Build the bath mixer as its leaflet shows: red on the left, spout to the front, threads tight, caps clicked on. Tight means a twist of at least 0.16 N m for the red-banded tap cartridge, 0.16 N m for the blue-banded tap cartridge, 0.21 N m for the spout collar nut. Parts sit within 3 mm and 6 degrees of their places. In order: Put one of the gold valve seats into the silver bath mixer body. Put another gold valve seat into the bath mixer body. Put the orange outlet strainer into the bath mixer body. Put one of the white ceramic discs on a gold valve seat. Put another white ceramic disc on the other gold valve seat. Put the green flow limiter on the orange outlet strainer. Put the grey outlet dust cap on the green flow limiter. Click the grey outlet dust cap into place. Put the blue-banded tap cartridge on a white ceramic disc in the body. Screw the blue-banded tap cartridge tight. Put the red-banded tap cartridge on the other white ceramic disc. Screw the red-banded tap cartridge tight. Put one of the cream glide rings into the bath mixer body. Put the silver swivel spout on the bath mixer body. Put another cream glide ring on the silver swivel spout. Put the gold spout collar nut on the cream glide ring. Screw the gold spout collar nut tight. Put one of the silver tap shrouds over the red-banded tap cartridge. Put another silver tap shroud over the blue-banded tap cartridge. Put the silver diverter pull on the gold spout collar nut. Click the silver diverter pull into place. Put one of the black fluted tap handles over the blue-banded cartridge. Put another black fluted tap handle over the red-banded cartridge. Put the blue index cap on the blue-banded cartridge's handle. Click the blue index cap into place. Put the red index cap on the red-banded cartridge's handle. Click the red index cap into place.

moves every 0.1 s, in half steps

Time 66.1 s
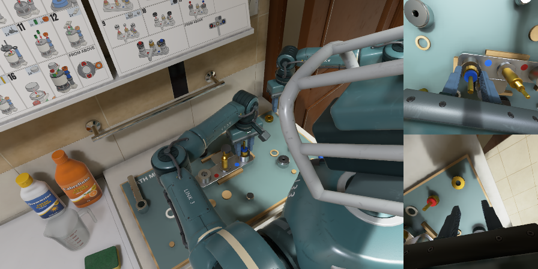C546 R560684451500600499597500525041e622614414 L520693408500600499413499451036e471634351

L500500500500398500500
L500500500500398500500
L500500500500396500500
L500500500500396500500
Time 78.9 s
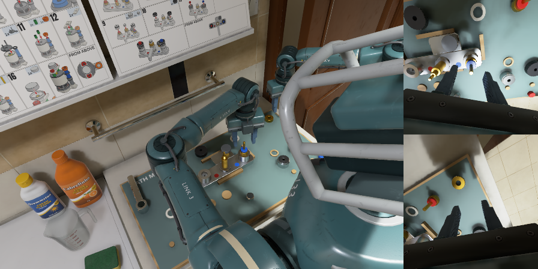C546 R560684451500600499597500525041e622614414 L519680407500600500598500521050e470623352

R465502494 L456474478500410500500
R444502490e453490508 L433490469500410500500
R431502489e440492510 L419500461500412500500
R424500489 L411506457500410500500
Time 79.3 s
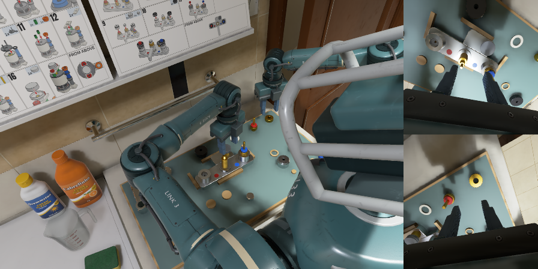C546 R547685449500600499597500526041e613613416 L504678400500600500563500578050e457621344

R425504486 L411510457499410498500
R439502489 L414512457499410498500
R457500492 L415514459498410501500
R479500497 L414514457498410501500
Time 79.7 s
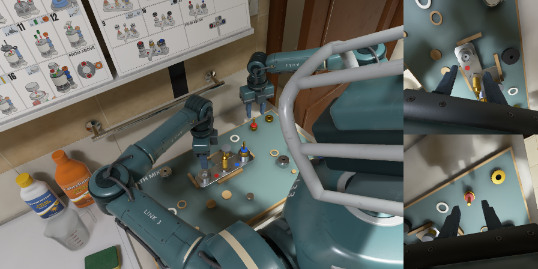C546 R535685447500600499597500525041e601614417 L485681390500600499499501600050e443622331

R493500500 L414514457500410500500
L414516457500410500500
L414518457498410501500
L415520459498410501500
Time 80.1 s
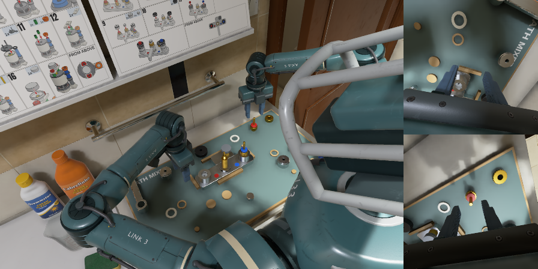C546 R535685447500600499597500525041e600614417 L466684380500600499436501577050e434624315

L415520459500412500500
L415522459500412500500
L415524459500410500500
L416526461500410500500
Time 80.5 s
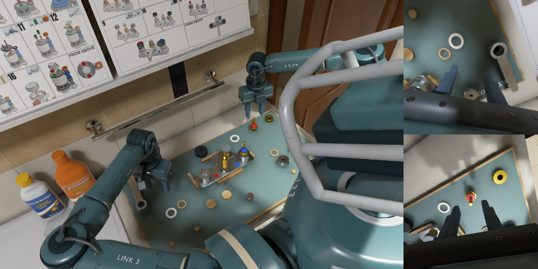C546 R535685447500600499597500525041e600614417 L447690371501600499402501519050e429627301

L420528463500412500500
L433526469498412501500
L451520474498416501500e495498470
L475512487501448502500e498494485
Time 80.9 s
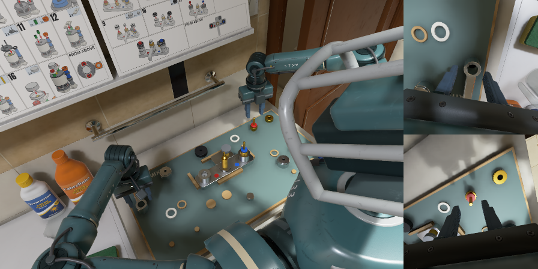C546 R535685447500600499597500525041e601614417 L434695365500600499409500458050e427628292

L493502497501482502500e500500496
L500500500
hold
L500500500
hold
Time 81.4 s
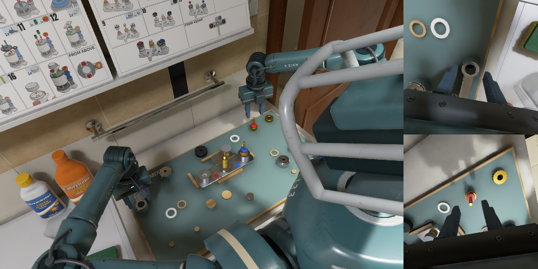C546 R535685447500600499597500525041e600614417 L434695364500600499411500455050e427628291

R500514500
R500540500
R500558500
R500562500
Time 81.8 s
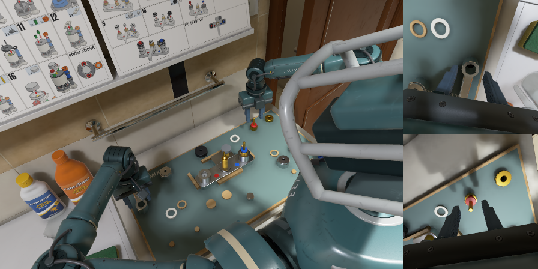C546 R535692447500600499597500525041e600618417 L434695365500600499411500455050e427628291

R500552500
R500538500
R500522500
hold
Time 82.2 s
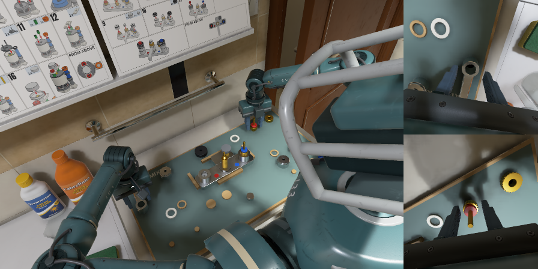C546 R535701447500600499597500525041e598622417 L434695365500600499410500455050e427628291

hold
hold
hold
R500500500500500500460
R500500500500500500460
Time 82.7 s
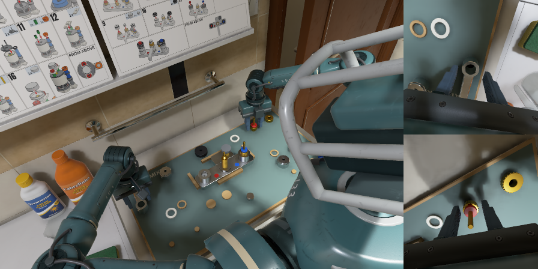C546 R535701447500600499597500525040e598622417 L434695365500600499410500455050e427628291

R500500500500500500460
hold
hold
hold
R497496499
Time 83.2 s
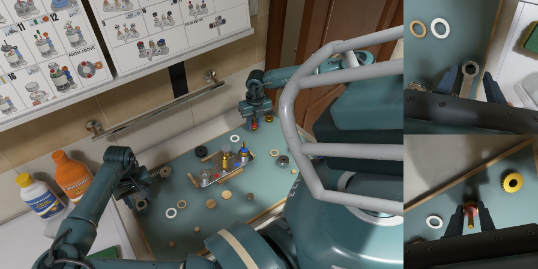C546 R535701447500600499597500525026e598622417 L434695365500600499410500455050e427628291

R493480493
R485462484
R470448464
R457440447
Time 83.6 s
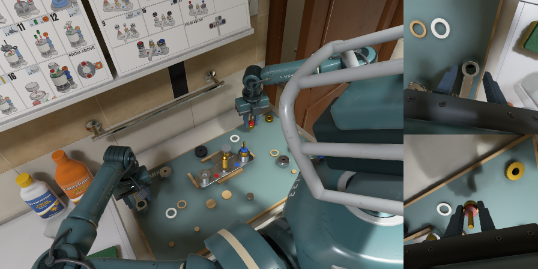C546 R530692442500600500597500525026e598618417 L434695365500600499410499455050e427628291

R449440438e474458493
R445444435500500500500
R444450434
R442456430
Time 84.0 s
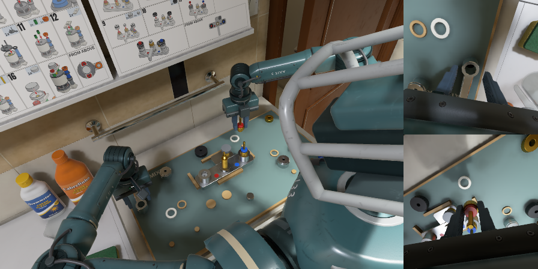C546 R518681427500600500597500525026e591611415 L434695365500600499410499455050e427628291

R439462430500500500500
R437468426
R436478425
R437488426
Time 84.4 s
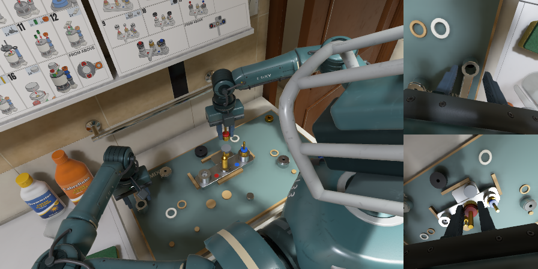C546 R504675411501600500597499525026e579607411 L434695365500600499410499455050e427628291

R436500425e433496473
R439516425e431502470
R442536430
R447550439
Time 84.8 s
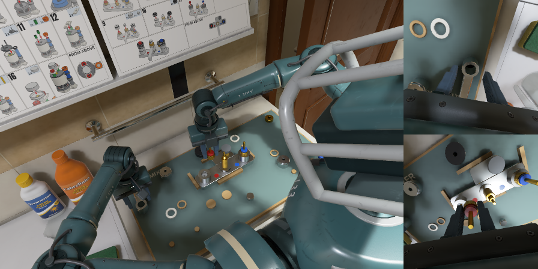C546 R491680395501600500597499525026e564608405 L434695365500600499410499455050e427628291

R459552455
R474548469
R489528486
hold
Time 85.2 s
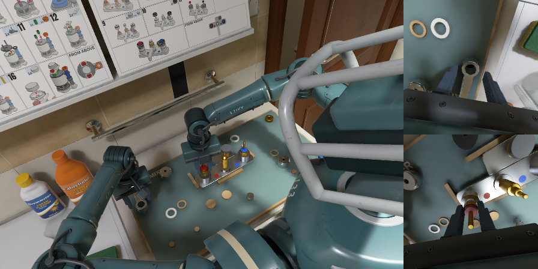C546 R486688390501600500597499525026e557614401 L434695365500600499410499455050e427628291

R500500500
hold
hold
R500504500
R500508500500502500500
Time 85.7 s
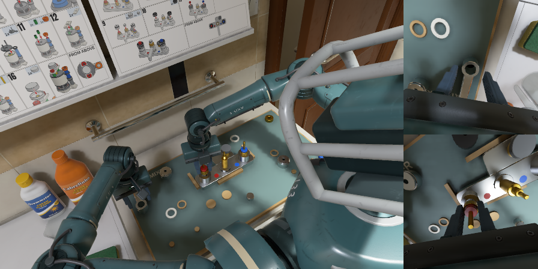C546 R486689390501600500597499525026e557614401 L434695365500600499410500455050e427628291

R500510500500512500500
R500508500500522500500
R500506500500530500500
R500506500500534500500
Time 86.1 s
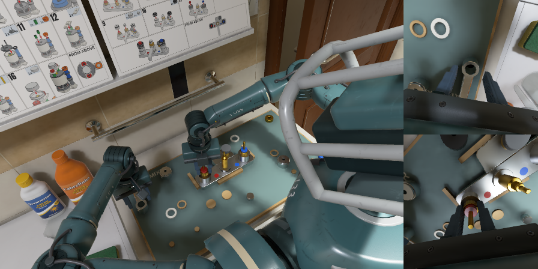C546 R486691390501600500600499507026e556615401 L434695365500600499410500455050e427628291

R500506500500536500500
R501504502500534500500
R501504502500522500500
hold
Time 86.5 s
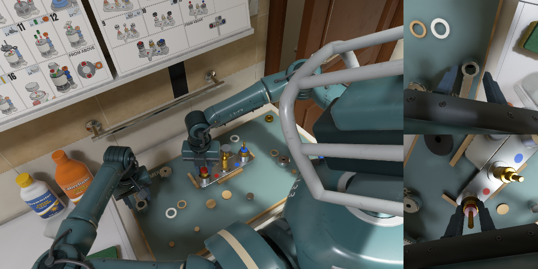C546 R486691390501600500599499487026e556615401 L434695364500600499411500455050e427628291

hold
R500506500500546500500
R501506502500592500500e497486495
R501506502500608500500
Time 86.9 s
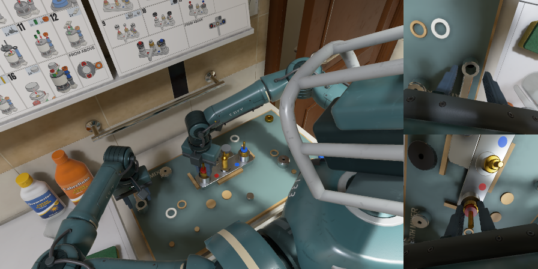C546 R486691390501600500584499446026e556613400 L434695365500600499410499455050e427628291

R501506502500610500500
R501506502501610502500
R501506502501610502500
R501506502500610500500
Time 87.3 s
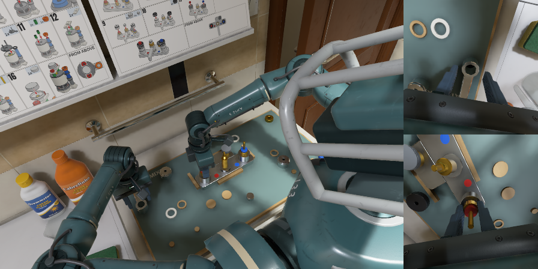C546 R486691389500600500518500402026e555610399 L434695364500600499410500455050e427628291

R499506503500610500500e494482490
R499506503502610499500
R499506503502610499500
R500506504500612500500
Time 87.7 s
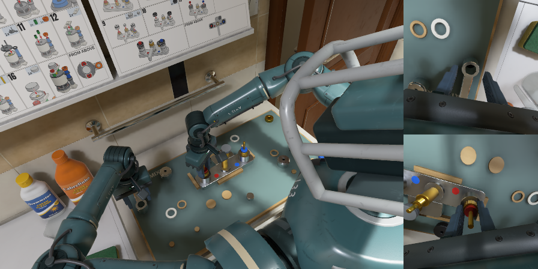C546 R486691389500600500439500420026e554607397 L434695364500600499410499455050e427628291

R500506504500612500500
R500506504502610499500
R500506504502610499500e497496495
R500506504503610501500
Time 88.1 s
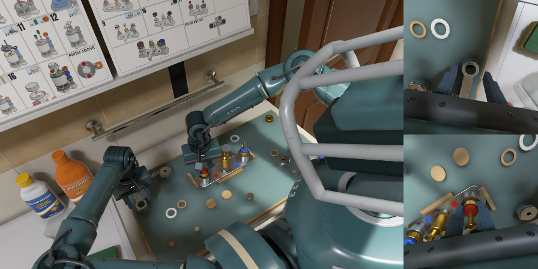C546 R486691389500600499400500491026e553604395 L434695364500600499410500455050e427628291

R502506503502610499500e501504502
R503506505500610500500
R503506505500610500500
R503506505502612499500
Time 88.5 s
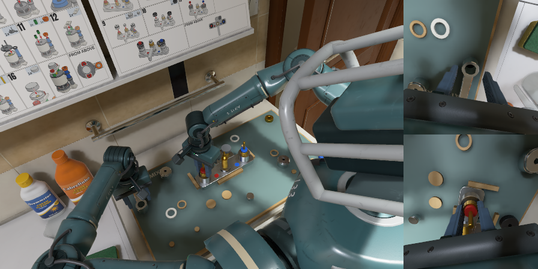C546 R485691389500600500426500567026e552603394 L434695364500600499410500455050e427628291

R503506505502604499500
R503506505502564499500
R503506505502524499500
hold
